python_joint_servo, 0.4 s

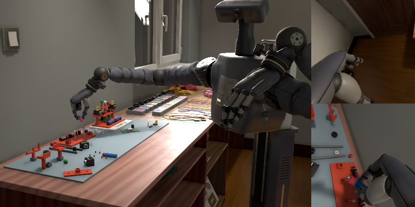R joints 52 72 -46 88 65 -62 13, 582 -499 125, 0 -11 -99, 100 -1 0, 4, tips 15 32 124, 16 57 126, 6 45 63, -10 42 56, -22 42 51. L joints -46 75 92 127 94 -98 23, 334 434 318, 0 0 -100, -100 0 0, 96, tips 15 12 123, 21 -106 124, 4 -106 125, -13 -107 122, -28 -104 102. Torso joints 609. Base. Camera 862 1185 551, -35 -91 -21, -93 36 2
right.servo_j([0.912, 1.250, -0.810, 1.538, 1.131, -1.080, 0.221])
right.gripper.move(0.004)
right.move_thumb(0.015, 0.032, 0.124)
right.move_index(0.016, 0.057, 0.126)
right.move_middle(0.006, 0.045, 0.063)
right.move_ring(-0.010, 0.042, 0.056)
right.move_little(-0.022, 0.042, 0.051)
left.servo_j([-0.804, 1.310, 1.598, 2.221, 1.634, -1.703, 0.393])
left.gripper.move(0.096)
left.move_thumb(0.015, 0.012, 0.123)
left.move_index(0.021, -0.106, 0.124)
left.move_middle(0.004, -0.106, 0.125)
left.move_ring(-0.013, -0.107, 0.122)
left.move_little(-0.028, -0.104, 0.102)
torso.move(0.609)
base.move(0.000, 0.000, 0.000)

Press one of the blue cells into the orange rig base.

right.servo_j([0.908, 1.135, -0.837, 1.418, 0.750, -1.263, 0.812])
right.gripper.move(0.000)
right.move_thumb(0.018, 0.056, 0.115)
right.move_index(0.020, 0.035, 0.116)
right.move_middle(0.006, 0.044, 0.064)
right.move_ring(-0.010, 0.042, 0.057)
right.move_little(-0.021, 0.041, 0.051)
